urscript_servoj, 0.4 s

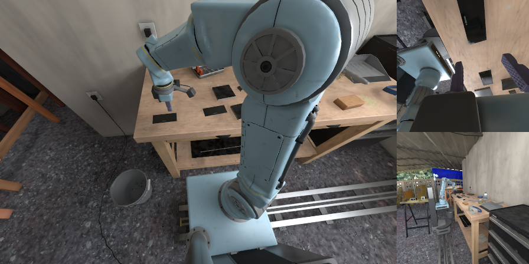R joints -32 10 5 109 -22 73 -69, 389 243 109, 0 -1 -100, 100 -7 0, 65. Torso joints 397. Base. Head -7 57. Camera 10 176 492, 54 -7 -84, -12 -99 0
servoj([-0.5597, 0.1720, 0.0918, 1.8969, -0.3769, 1.2706, -1.1963])
rq_move(25)
set_torso([0.397])
set_base([0.000, 0.000, 0.0000])
set_head([-0.1218, 0.9898])

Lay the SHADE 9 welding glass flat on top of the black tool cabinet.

servoj([-0.6057, 0.2848, 0.1329, 1.9251, -0.3361, 1.0903, -1.1373])
